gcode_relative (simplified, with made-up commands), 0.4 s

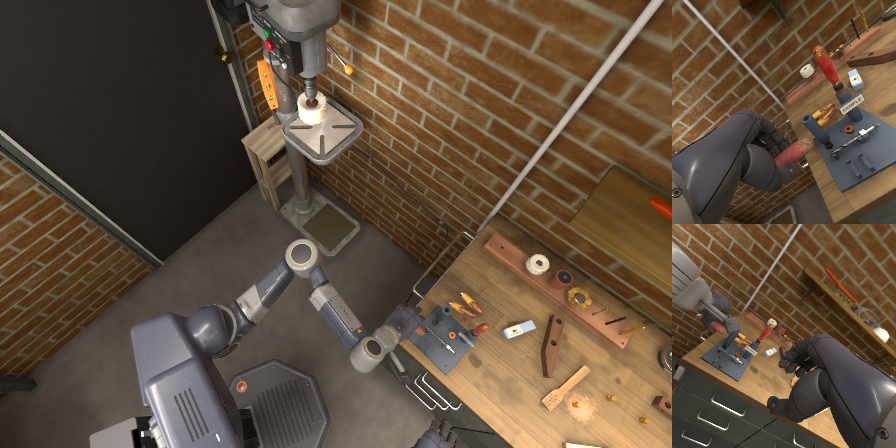R 480 -200 295, 33 16 -93, 84 40 37, 44, tips 15 18 125, 21 76 125, 4 77 125, -12 77 122, -27 79 109. L 592 51 154, 32 10 -94, -89 -31 -33, 18, tips 16 -31 124, 21 -64 126, 3 -63 125, -12 -61 121, -28 -60 110. Base. Camera 316 -79 1295, 15 41 -90, 93 -38 -1

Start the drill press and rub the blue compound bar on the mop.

T1 G91 G1 X-0.1 Y0.5 Z0.1 A0.0 B0.0 C0.0 S44.2
T2 G91 G1 X-24.7 Y75.5 Z50.2 A3.8 B-11.3 C-3.1 S3.0
